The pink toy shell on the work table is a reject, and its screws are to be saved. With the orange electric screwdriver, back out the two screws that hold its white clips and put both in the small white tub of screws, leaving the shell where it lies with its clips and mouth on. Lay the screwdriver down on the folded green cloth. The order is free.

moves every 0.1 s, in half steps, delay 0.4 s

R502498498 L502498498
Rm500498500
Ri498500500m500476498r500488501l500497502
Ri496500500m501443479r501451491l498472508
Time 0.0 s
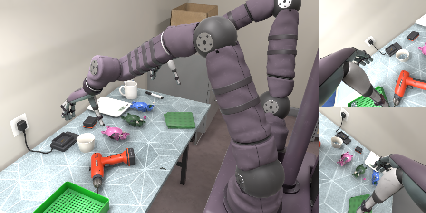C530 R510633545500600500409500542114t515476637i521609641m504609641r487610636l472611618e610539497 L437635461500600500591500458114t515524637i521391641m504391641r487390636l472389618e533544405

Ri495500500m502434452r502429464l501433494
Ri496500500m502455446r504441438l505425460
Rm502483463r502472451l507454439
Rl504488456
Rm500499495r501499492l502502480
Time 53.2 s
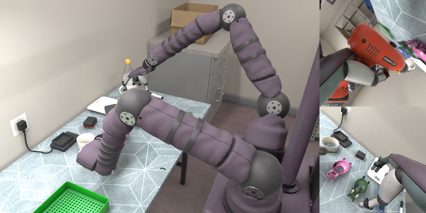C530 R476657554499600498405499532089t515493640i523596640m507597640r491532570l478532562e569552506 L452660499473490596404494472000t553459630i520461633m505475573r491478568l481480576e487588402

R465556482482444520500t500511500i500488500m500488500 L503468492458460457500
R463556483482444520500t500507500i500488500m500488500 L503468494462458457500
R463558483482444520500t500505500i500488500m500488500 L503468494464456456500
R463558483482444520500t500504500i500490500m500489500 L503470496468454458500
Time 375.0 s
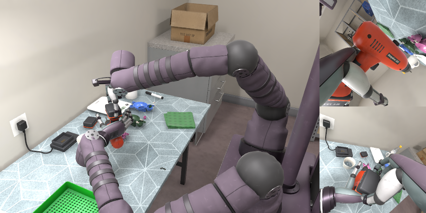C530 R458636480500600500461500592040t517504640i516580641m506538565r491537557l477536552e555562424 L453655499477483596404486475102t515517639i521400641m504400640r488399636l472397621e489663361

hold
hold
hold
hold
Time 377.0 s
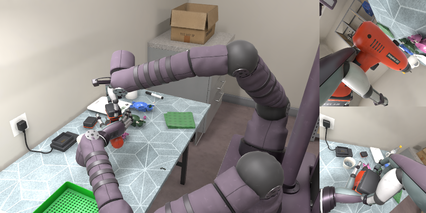C530 R458636480500600500461500592040t517504640i516580641m506538565r491537557l477536552e555562424 L453655499477483596404486475102t515517639i521400641m504400640r488399636l472397621e489663361

hold
hold
hold
hold
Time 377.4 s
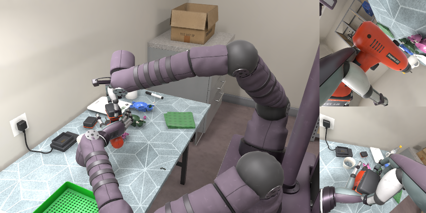C530 R458636480500600500461500592040t516504640i516580641m506538565r491537557l477536552e555562424 L453655499477483596404486475102t515517639i521400641m504400640r488399636l472397621e489663361

hold
hold
hold
hold
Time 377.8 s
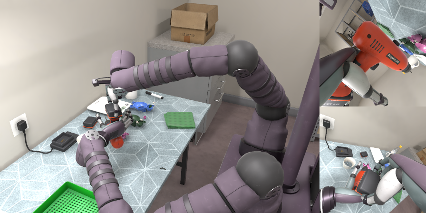C530 R458636480500600500461500592040t516504640i516580641m506538565r491537557l477536552e555562424 L453655499477483596404486475102t515517639i521400641m504400640r488399636l472397621e489663361

hold
hold
hold
hold
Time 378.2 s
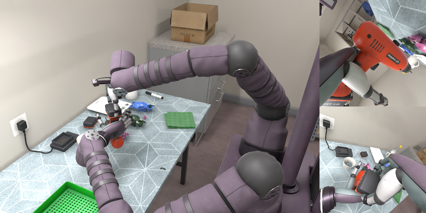C530 R458636480500600500461500592040t516504640i516580641m506538565r491537557l477536552e555562424 L453655499477483596404486475102t515517639i521400641m504400640r488399636l472397621e489663361

hold
hold
hold
hold
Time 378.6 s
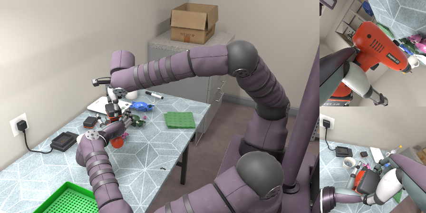C530 R458636480500600500461500592040t516504640i516580641m506538565r491537557l477536552e555562424 L453655499477483596404486475102t515517639i521400641m504400640r488399636l472397621e489663361

hold
hold
hold
hold
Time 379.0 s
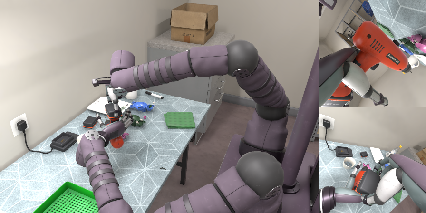C530 R458636480500600500461500592040t516504640i516580641m506538565r491537557l477536552e555562424 L453655499477483596404486475102t515517639i521400641m504400640r488399636l472397621e489663361

hold
hold
hold
hold
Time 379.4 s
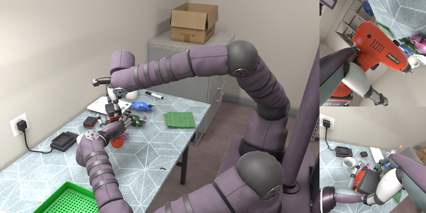C530 R458636480500600500461500592040t516504640i516580641m506538565r491537557l477536552e555562424 L453655499477483596404486475102t515517639i521400641m504400640r488399636l472397621e489663361

hold
hold
hold
R499492506
